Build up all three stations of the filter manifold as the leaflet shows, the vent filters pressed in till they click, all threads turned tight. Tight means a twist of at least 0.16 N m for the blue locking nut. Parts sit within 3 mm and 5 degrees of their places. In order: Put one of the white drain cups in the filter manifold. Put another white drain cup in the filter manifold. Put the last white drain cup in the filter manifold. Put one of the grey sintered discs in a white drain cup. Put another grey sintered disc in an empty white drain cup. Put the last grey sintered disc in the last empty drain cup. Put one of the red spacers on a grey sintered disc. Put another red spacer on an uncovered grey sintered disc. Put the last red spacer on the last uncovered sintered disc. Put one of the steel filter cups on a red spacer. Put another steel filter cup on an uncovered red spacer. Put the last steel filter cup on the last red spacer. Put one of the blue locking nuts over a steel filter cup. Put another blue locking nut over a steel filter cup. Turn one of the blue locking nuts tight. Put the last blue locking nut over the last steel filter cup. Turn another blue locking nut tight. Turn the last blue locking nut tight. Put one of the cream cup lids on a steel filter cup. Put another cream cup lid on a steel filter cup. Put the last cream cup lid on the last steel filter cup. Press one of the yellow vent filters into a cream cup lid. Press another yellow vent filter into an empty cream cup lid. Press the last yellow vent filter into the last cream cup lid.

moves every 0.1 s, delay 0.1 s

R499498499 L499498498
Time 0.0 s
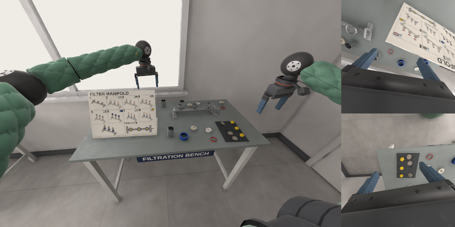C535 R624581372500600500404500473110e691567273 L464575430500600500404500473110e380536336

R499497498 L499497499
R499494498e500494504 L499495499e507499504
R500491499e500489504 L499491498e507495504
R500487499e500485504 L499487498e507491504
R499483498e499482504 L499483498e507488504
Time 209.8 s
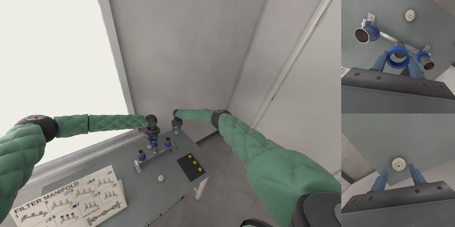C535 R518716473500600500404500473060e575600374 L469678400499600500569501572055e373576329

L502504499
hold
R500497498
hold
hold
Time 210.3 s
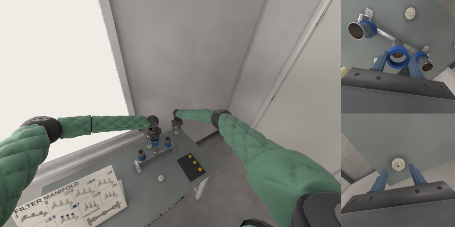C535 R518716473500600500404500473060e575599375 L471679401500600500566500575055e376579330

hold
L500499499500499500500
hold
L499498498
hold
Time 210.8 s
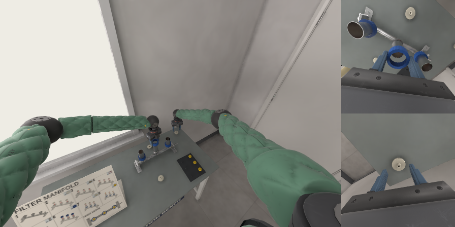C535 R518716473500600500404500473060e575600374 L471680401500600500566500575055e376579330

hold
L499498498
L498499498
L498499498
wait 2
L499504498
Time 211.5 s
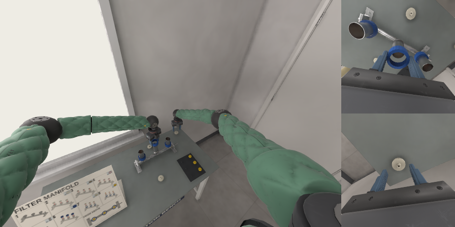C535 R518716473500600500404500473060e575600374 L471680400500600500566500575055e375579330

L499510499
L499514499
L500515499
L500514498
L499512498
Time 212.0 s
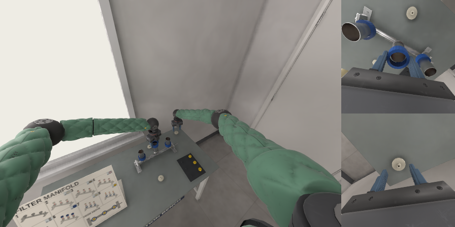C535 R518716473500600500404500473060e575600374 L471687401500600500566500575055e377583330

L499512498
L499513499
L499518499
L499522499e513515503
L500519498e513514503
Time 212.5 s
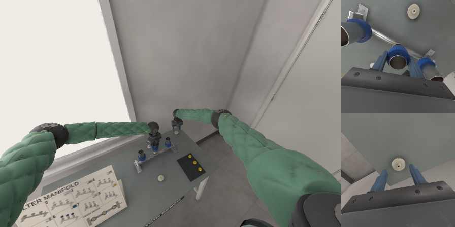C535 R518716473500600500404500473060e575599375 L471694401500600500566500575055e378588329

L499512499
L499509498
L500507498
L499503498
hold
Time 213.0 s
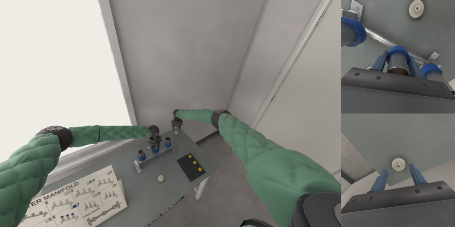C535 R518716473500600500404500473060e575600375 L471702401500600500566500575055e380591329

hold
hold
hold
L499502498500521501500
L499502498500542501500
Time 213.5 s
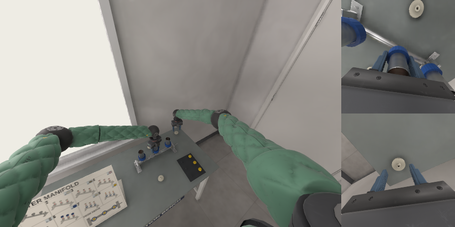C535 R518716473500600500404500473060e575600375 L471702401500600500575500567055e381591330

L499502498500550500500
L499502498500554500500e510497506
L499502498500555500500
L499502498500557500500
L499501498500556500500
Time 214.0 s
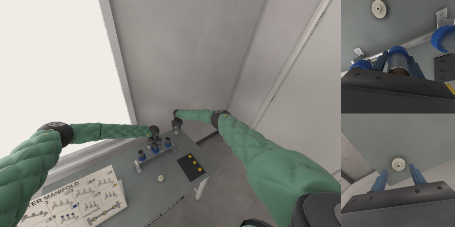C535 R518716473500600500404500473060e574600375 L471702401500600500599500483055e382587332

L498501498500554500500
L498501498500556500500e509498505
L498501498500556500500
L498501498500556500500
L498501498500555500500
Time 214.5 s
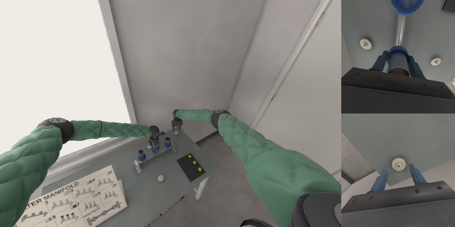C535 R518716473500600500404500473060e574600375 L471702401500600500535500406055e383583333

L498501498500555500500
L498501499500554500500e510501505
L498501499500553500500
L498501499500547500500
L498501499500529500500
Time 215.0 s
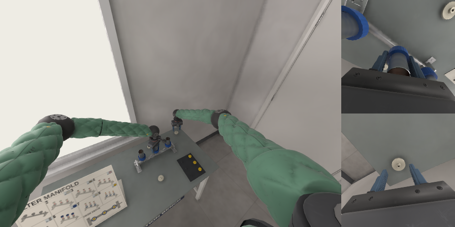C535 R518716473500600500404500473060e574600375 L471702401500600500439500420055e385580335

hold
hold
hold
L498501499500519500500
L498501499500539500500
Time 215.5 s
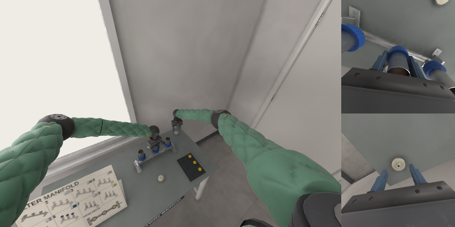C535 R518716473500600500404500473060e574600375 L471702401500600500420500441055e385579335

L498501499500549500500
L498501499500554500500e509501504
L499501499500556500500
L499500499500556501500
L499500499500552501500
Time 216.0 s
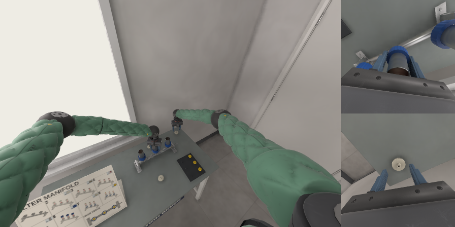C535 R518716473500600500404500473060e574600375 L471702401500600500403500524055e386577336

L499500499500542500510
L499500499500512500500
L499500499500480501500
L500498499500459501500
L500498498500449500500e506510501
